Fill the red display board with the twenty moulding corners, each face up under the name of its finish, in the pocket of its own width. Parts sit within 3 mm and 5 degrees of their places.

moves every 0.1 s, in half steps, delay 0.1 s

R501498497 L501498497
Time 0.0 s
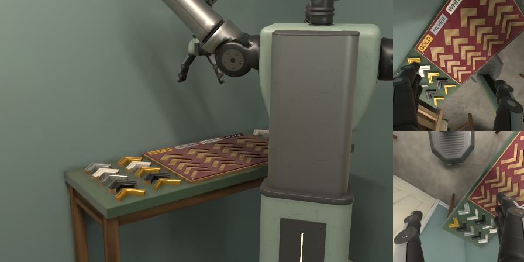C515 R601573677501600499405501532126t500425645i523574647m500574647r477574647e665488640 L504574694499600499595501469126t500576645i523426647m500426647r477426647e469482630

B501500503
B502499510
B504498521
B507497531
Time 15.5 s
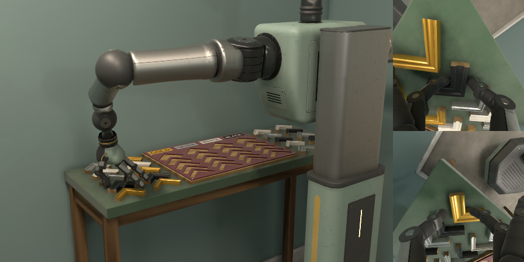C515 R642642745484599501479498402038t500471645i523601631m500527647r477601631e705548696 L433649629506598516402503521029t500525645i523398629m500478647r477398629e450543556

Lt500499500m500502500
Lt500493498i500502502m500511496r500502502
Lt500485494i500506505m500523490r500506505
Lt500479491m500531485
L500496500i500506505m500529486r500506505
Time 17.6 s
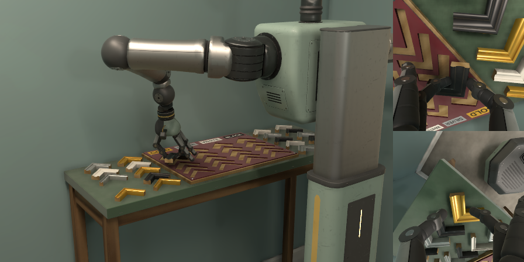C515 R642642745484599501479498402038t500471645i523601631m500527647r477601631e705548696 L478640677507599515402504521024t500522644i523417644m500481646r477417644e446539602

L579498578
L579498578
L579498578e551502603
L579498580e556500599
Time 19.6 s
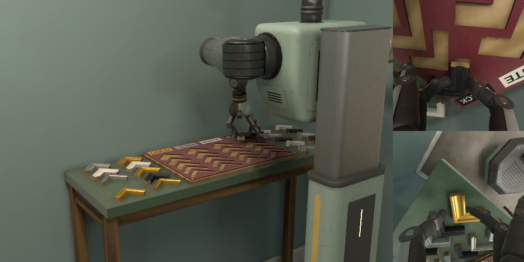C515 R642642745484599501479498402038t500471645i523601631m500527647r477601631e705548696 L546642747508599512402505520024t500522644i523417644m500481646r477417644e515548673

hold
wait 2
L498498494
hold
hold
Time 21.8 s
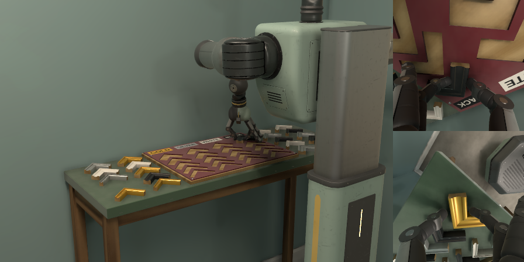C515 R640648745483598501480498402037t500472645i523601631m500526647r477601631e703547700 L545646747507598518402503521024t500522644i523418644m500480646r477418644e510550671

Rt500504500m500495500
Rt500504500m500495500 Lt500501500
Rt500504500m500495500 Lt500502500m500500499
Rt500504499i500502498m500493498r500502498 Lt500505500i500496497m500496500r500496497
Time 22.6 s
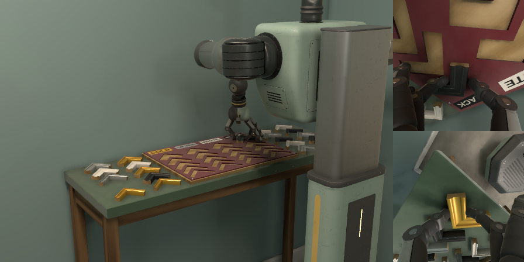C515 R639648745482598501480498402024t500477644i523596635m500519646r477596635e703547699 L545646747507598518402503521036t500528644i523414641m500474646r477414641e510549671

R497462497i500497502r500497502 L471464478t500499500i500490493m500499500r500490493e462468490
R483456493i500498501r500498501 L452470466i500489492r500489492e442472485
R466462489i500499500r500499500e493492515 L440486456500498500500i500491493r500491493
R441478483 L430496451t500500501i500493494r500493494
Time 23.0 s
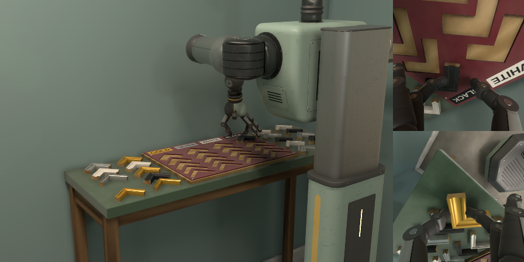C515 R638642745482598502480498402024t500477644i523588641m500519646r477588641e704548698 L539640743506598518402503521038t500529644i523405636m500474646r477405636e501544669

R418492478 L424496448
R404498475 L421500443
R397496473 L421498443498498501500
R396496469 L421498445i500499499r500499499
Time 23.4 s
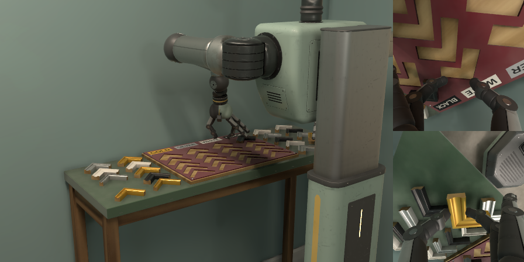C515 R622639741482598501480498402024t500477644i523584643m500519646r477584643e697544708 L523640732506598518402503520038t500529645i523398630m500473646r477398630e483543660

R396498471498500501500 L421498445500498500500
R398498470 L421498445
R396498471500500500500 L421498445498498501500
R396498471e390478562 L423498444e453490445
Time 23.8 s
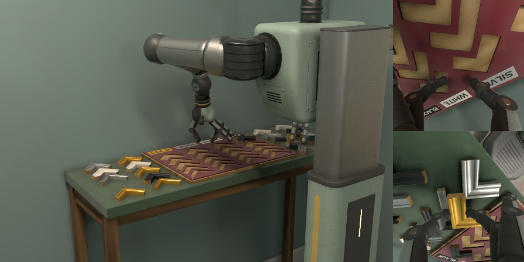C515 R600639735483599500479497402024t500477644i523584643m500519646r477584643e680542724 L506640721506598518402503518038t500529645i523398629m500473646r477398629e469542647

R396498471500500500500 L423500444500498500500e453490440
R398496470 L421498445e457490439
R396498469 L419498444498498501500
R396496471500500500500 L421498443
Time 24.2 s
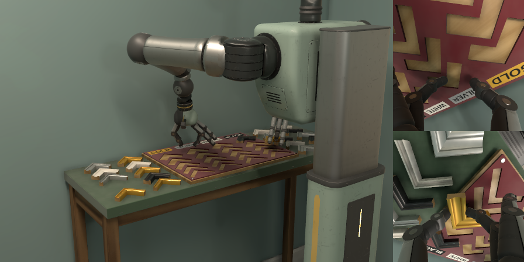C515 R577639729484599500479497402024t500477644i523584643m500519646r477584643e656538736 L489640709506598517401503517038t500529645i523397629m500473646r477397629e458539634

R398498470 L422502443
R398498470 L422498447500498500500
R398498470500500500500 L421498445
R396498471e385500492 L423498444500498500500
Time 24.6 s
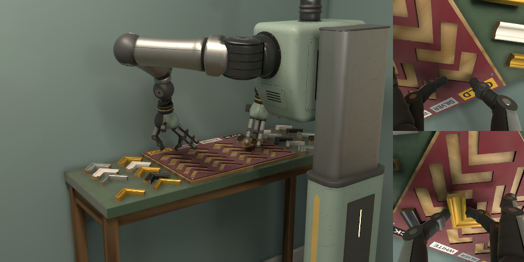C515 R555639723485599500479497402024t500477644i523584643m500519646r477584643e631539740 L471640698505598517401503516038t500529645i523397629m500473646r477397629e451539620

R396498471500500500500 L423498444500498500500
R399498472 L421498445498498501500e486492450
R401498471 L421498445498498501500e490492455
R401498471500500500500 L424496446
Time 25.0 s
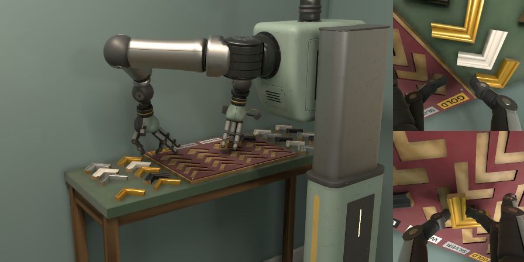C515 R532639717486599500479497402024t500477644i523584643m500519646r477584643e607539737 L454640686505598517401503515038t500529645i523397629m500473646r477397629e447538606

R400496474 L424496446500498500500
R401496473500500500500e404502451 L424498446
R401498471 L424498446499498503500
R401498473500500500500 L426498446499498503500
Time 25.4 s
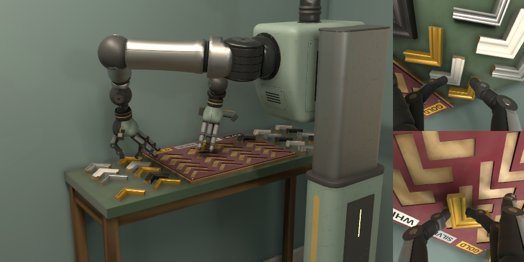C515 R509639711486599499479497402024t500477644i523584643m500519646r477584643e586541728 L436640674506598517401504513038t500529645i523397629m500473646r477397629e445538595

R401498473 L426498448
R410500474 L432500452500498500500
R425504480 L441504459e498498494
R447506487 L460512470499498503500
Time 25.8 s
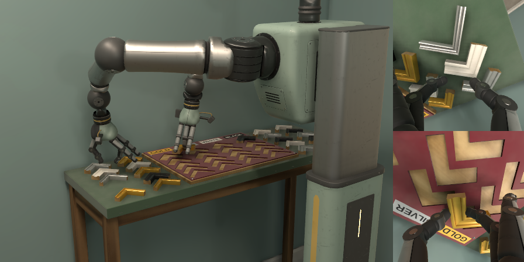C515 R488640705487599499479496402024t500477644i523584643m500519646r477584643e567543713 L420640663505599516401503512038t500529645i523397629m500473646r477397629e444539589

R469508492 L477518483
R489506498 L493514492
hold
hold
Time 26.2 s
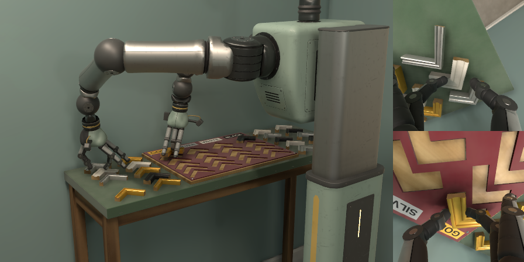C515 R479641703487599499479496402024t500477644i523584643m500519646r477584643e559546704 L413644658504599516401503511038t500529645i523397629m500473646r477397629e444539589

hold
hold
hold
R506498498 L504498501
R508498499
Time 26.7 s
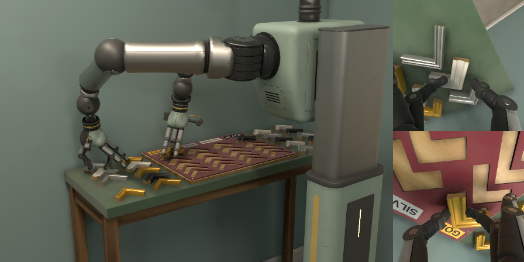C515 R479641703487599499479496402024t500477644i523584643m500519646r477584643e559546704 L413644658504599516401502511038t500529645i523397629m500473646r477397629e444539588

hold
L504496501
hold
hold
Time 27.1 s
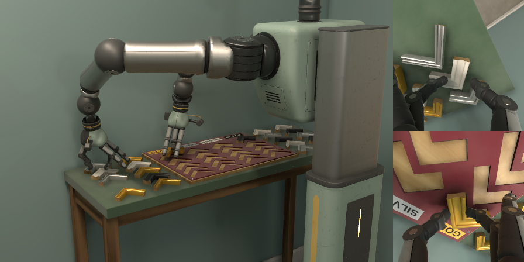C515 R479641703487599499479496402024t500477644i523584643m500519646r477584643e560546705 L414644659504599516401502511038t500529645i523397629m500473646r477397629e444539589

R498502494499500503500 L503500501500506500500
R494504494497500503500 L503502503500512500500
R496506495497500503500m500470486 L503502503500512500500
R501508497 L503502501500510500500
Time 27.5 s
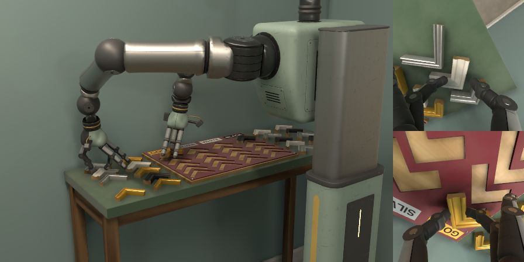C515 R478642702485599498479495402024t500477644i523584643m500519646r477584643e559546704 L414644659505599516401503516038t500529645i523397629m500473646r477397629e444539590

R504508499 L504504499500508500500
R504506499 L504508499
R503504501 L502512499
R503502501503500501500 L502512499
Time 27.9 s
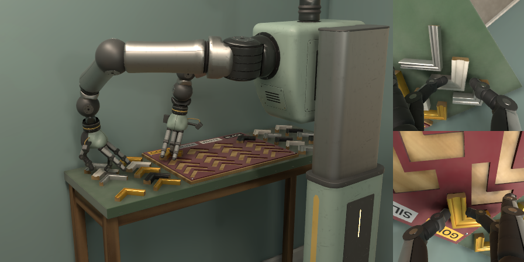C515 R478644702485599497479494402024t500478644i523584643m500519646r477584643e559548704 L414646659506599515402503521038t500529645i523397629m500473646r477397629e444540591

R504502501506500504500 L503510501
R506502498508500506500 L504508501
hold
R503500497
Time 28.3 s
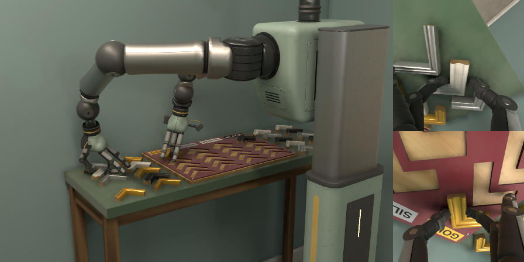C515 R478645702483598501479497402024t500478644i523584643m500519646r477584643e560548705 L414649659506599515402503521038t500529645i523397629m500473646r477397629e445541592

hold
hold
Rt500511496i500502499m500484494r500502499 Lt500496500m500503500
R504498499t500501500i500501500m500499500r500501500 L501498497502500499500t500495500m500504500
Rt500499500m500501500 Lt500495500m500504500
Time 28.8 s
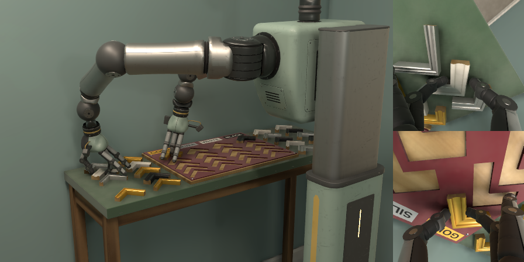C515 R478645702482598502479498402024t500478644i523584643m500519646r477584643e560548705 L414649659506599515402503521037t500528645i523397629m500474646r477397629e445541592

Rt500499500 Lt500495500m500504500
Rt500499500i500499500r500499500 Lt500495500m500504500
Rt500499500i500501500m500500499r500501500 Lt500497500m500504500
Rt500495500i500503498m500505500r500503498 Lt500493498i500502502m500511497r500502502
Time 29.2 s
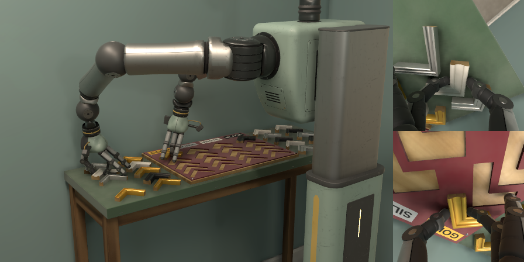C515 R478645702482598502479498402028t500476644i523584643m500522647r477584643e560548705 L414649659507598516402503521027t500523645i523397629m500478647r477397629e444541591

Rt500493500i500511493m500507500r500511493 Lt500485494i500506505m500522491r500506505
R502496499t500493500i500512492m500505500r500512492 Lt500479491m500531485
R502490499t500494500i500510493m500502500r500510493 L502494499i500506505r500506505
R504474499t500498501i500506495r500506495 L502478499t500479491i500506505m500531486r500506505
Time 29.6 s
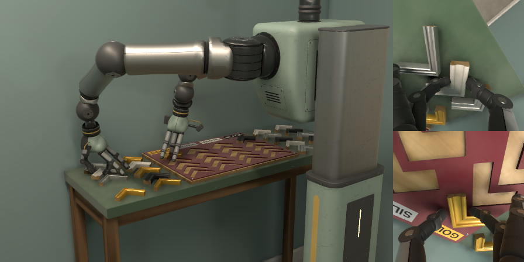C515 R478645702482598502479498402040t500470644i523594636m500527647r477594636e560548705 L414649659507598516402503521024t500521645i523403633m500480646r477403633e444541591

R506464500t500501500i500505496r500505496 L504460501i500507505r500507505
R520470503t500503500 L517454507i500507505r500507505
R540482505i500504497r500504497 L531458517
R565492511i500504496r500504496 L552474533i500505503r500505503
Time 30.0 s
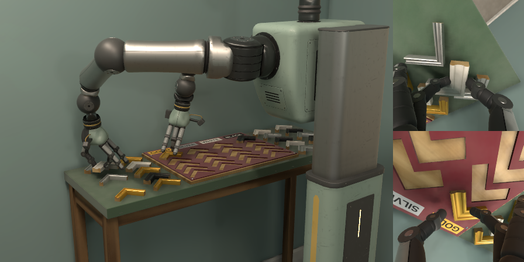C515 R480639702482598502479498402040t500470645i523599632m500527646r477599632e562544708 L415642660507598516402503521024t500521644i523410639m500480646r477410639e444539589

R588498516i500503497r500503497e563488565 L570490547
R605500520i500504497r500504497e578488570 L583498555e503496537
R610498518i500503498r500503498e584492564 L588498556499500498500i500503502r500503502
R614498517i500503497r500503497e588492558 L588496556
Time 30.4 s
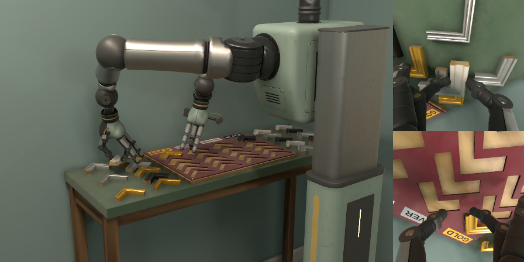C515 R499639706482598502479498402039t500471645i523601631m500527646r477601631e577542722 L430640671506598516402503521024t500521644i523414642m500480646r477414642e445537593

R614500517i500501499r500501499 L590498555
R612500518 L590498557499500498500i500500499r500500499
R612498518i500502498r500502498 L588498558
R615498519497500499500 L589498560i500501500r500501500
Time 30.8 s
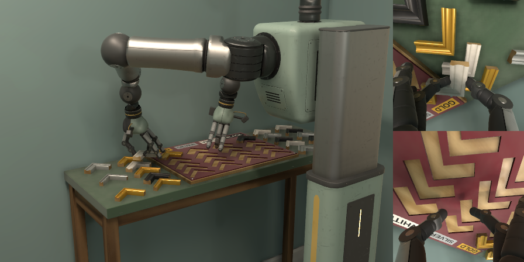C515 R524639710482598502479498402039t500471645i523601631m500527647r477601631e597540734 L449640683507599515402504521024t500521644i523417643m500480646r477417643e446537603

R613498519e604492525 L590498557i500504502r500504502
R613498519e603490516 L590496557501500497500i500506503r500506503e522502569
R613498519i500503497r500503497e605496510 L588498556
R615498519e613498502 L588498558
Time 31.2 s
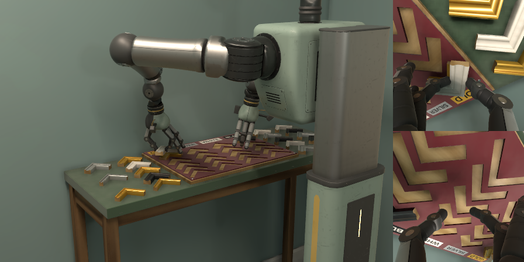C515 R548638715482598501479497402039t500471645i523600631m500527646r477601631e621539739 L468640696508598515402505521024t500521644i523421645m500480646r477421645e450538616

R615500519e614500494 L590498557
R613500519 L588498558499500498500
R613498519499500498500 L586498559
R615500519 L588498556
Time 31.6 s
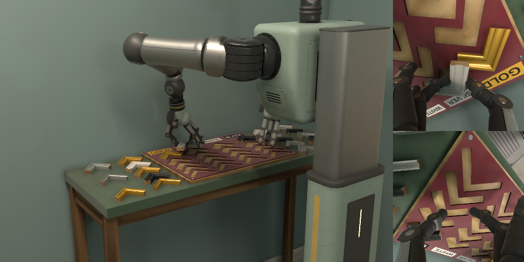C515 R573639719482598501479497402039t500471645i523601631m500527646r477601631e647538738 L488640709509598515402506521024t500521644i523422645m500480646r477422645e457539632

R610498518 L587498554
R610498518 L585498555500500500500
R610500516 L583498555e565504570
R601502515 L577500551e566506561
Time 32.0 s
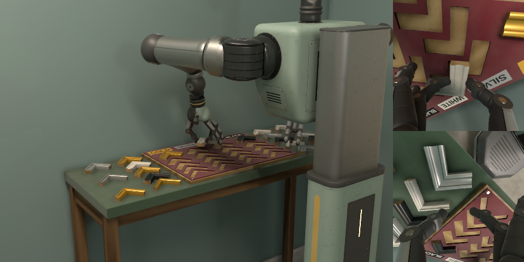C515 R597639723482598501479497402039t500471645i523601631m500527647r477601631e676541727 L507640722509599514402506521024t500521644i523422645m500480646r477422645e468542647

R588504514 L568504542e558512551
R562514508 L546514528501500497500e544514533
R537522504501500496500e519506481 L526516519e529514522
R515516501e505508496 L508512506
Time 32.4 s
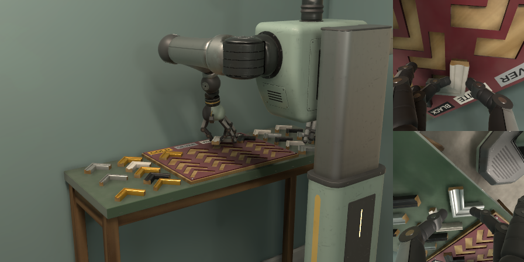C515 R614641726482598501479497402039t500471645i523601631m500527647r477601631e693543712 L520642731510598514402507521024t500521644i523422645m500480646r477422645e481543658

Re502506499 L502506499500500500500
hold
hold
hold
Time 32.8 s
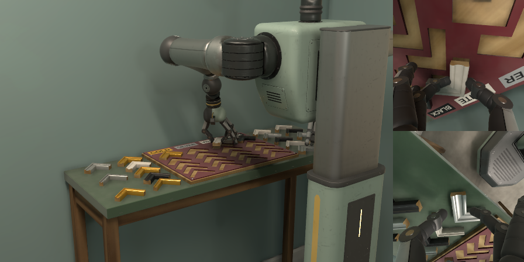C515 R615643727483599501480497402039t500471645i523601631m500527647r477601631e694544711 L520643731510598514402507521024t500521644i523422645m500480646r477422645e483544659

R499498498
R497498497 L497498497
R495496498 L496498495
hold
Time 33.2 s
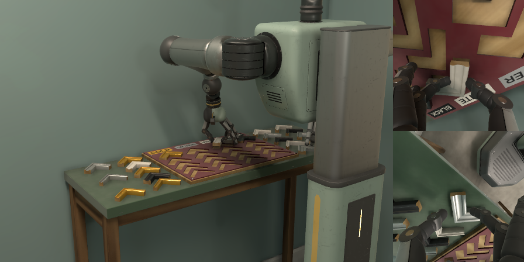C515 R615643726483599501479497402039t500471645i523601631m500527646r477601631e694544711 L520643731510598514402507521024t500521644i523422645m500480646r477422645e482544659

hold
R499498496
hold
R497500497 L499502498
R491506499 L499510498497500499500
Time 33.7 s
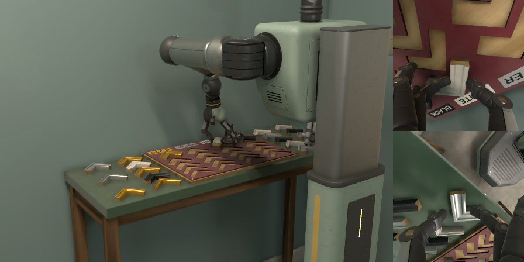C515 R614642726483599501479497402039t500471645i523601631m500527646r477601631e694544712 L520643731510598514402507521024t500521644i523422645m500480646r477422645e482544659

R487510498 L497512499
R491512499 L497508499
R497512499 L497504499503500501500
R501512497 L499504496506500504500
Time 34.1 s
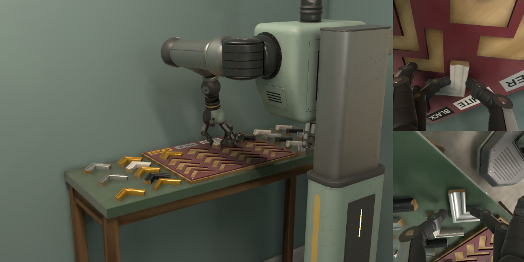C515 R612645727483599501479497402039t500471645i523601631m500527646r477601631e691544714 L520646731510599513402507521024t500521644i523422645m500480646r477422645e483546660

R501512496 L500502494508500506500
R501510496 L501502496
R499508498
hold
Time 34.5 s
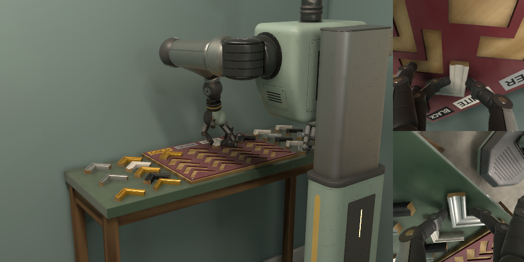C515 R612648726483599501479497402039t500471645i523601631m500527647r477601631e691545715 L520646731507598517402504521023t500520644i523422645m500479646r477422645e482546659

hold
Lt500481493m500532485
hold
Rt500502500i500502498m500497500r500502498 Lt500488496m500520492
R499496498501500502500t500504500m500495500 Lt500498499m500504499
Rt500504500 L499500498t500501500m500499500
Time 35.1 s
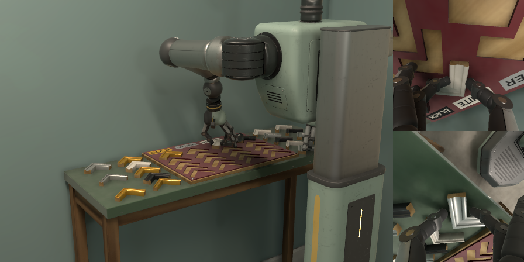C515 R612648726483599501479497402037t500472645i523600631m500526646r477600631e690545715 L520646731507598517402504521024t500521644i523422645m500479646r477422645e482546659

Rt500504500m500495500
Rt500504500m500495500 Lt500501500
Rt500504500m500495500 Lt500502500m500501500
Rt500501500m500497499 Lt500505500m500497500
Rt500509497i500501499m500485494r500501499 Lt500507501i500489494m500496500r500489494
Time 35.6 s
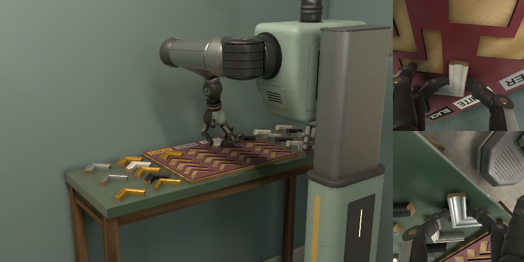C515 R612648727482598501479497402028t500476645i523600632m500521647r477600632e691545714 L520646731507598517402504521028t500522644i523422645m500476647r477422645e482546659

Rt500517493i500498502m500474488r500497502 L499498496t500508501i500486492r500486492
Rt500521492i500495504m500470486r500495504 L499496496t500509501i500483490r500483490
R499492498t500520492i500493505r500494504 L495488493i500487491r500487491
R499474498t500520492i500494505r500496503 L485470486t500506501i500490492r500490492
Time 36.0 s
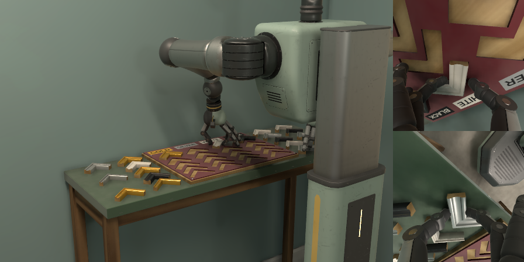C515 R612648727482598501479497402024t500477644i523597634m500519646r477595636e691545714 L520646731507598517402504521038t500528644i523409638m500473647r477409638e482546659

R492460496i500493504r500498501 L469462477t500500501i500496496m500501500r500496496
R477454495i500493504 L455474467500498500500t500497500
R456462494500500500500 L443488459498498501500
R430478493498500501500i500493504r500502499 L433496454498498501500
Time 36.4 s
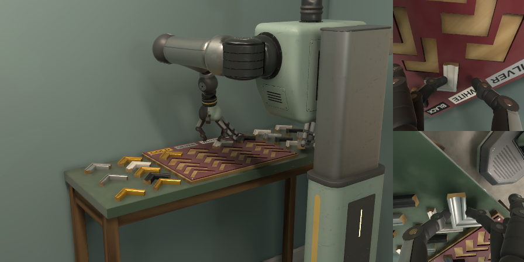C515 R611641726482598501479497402024t500478644i523588640m500519646r477587641e691544714 L514640727507598517402504521041t500531645i523403634m500473647r477403634e475542654

R410494491 L430498451498498501500
R397498492e389474575 L430500451498498501500e455488452
R390498490e374472570 L429498449498498501500
R390496490e378482556 L429498449498496501500
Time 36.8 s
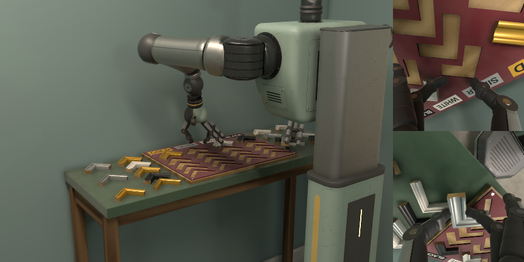C515 R593639725482598500480496402024t500478644i523582644m500519646r477588641e674541728 L499640717506599516402503519038t500529645i523404635m500473647r477404635e465540644

R392498487498500501500i500498501e379496543 L429498449
R392498489e380498532 L429498449498498501500
R390498490e381500523 L429500449498498501500
R390498490e379500513 L429498449498496501500
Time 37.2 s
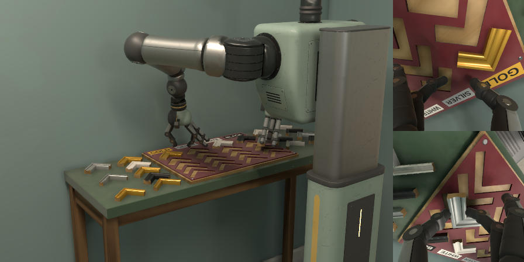C515 R569639723483599499479496402024t500478644i523580645m500519646r477588640e647538738 L483640706506599515402503517038t500529645i523404635m500473647r477404635e457539632

R394498489500500500500 L430498451
R392498489 L430498451498498501500
R395498490 L431500448498498501500
R393498491 L431498450498496501500
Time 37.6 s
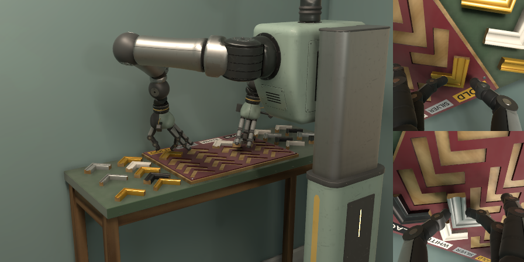C515 R545639722484599499479496402024t500478644i523580645m500519646r477588640e622538739 L468640696505599514401503515038t500529645i523404635m500473647r477404635e451538619

R395498490500500500500e399504478 L432498452
R395498490e396502469 L430498451498498501500
R400500493500500500500e405508466 L432498452498498501500
R408502492e412512461 L440500456498498501500e494496470
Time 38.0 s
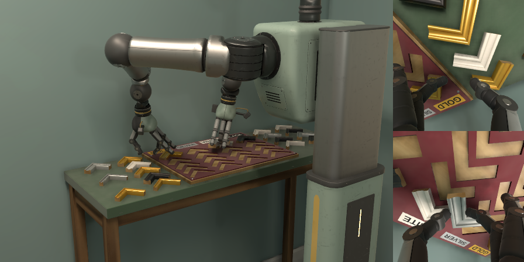C515 R521639720484599499479495402024t500478644i523580645m500519646r477588640e600539735 L452640685505599513401503513038t500529645i523404635m500473647r477404635e447538608

R425506492e427514462 L452506466499498503500
R450514496e448514472 L469516477499498503500
R477518500 L485520486
R494510500 L495510493
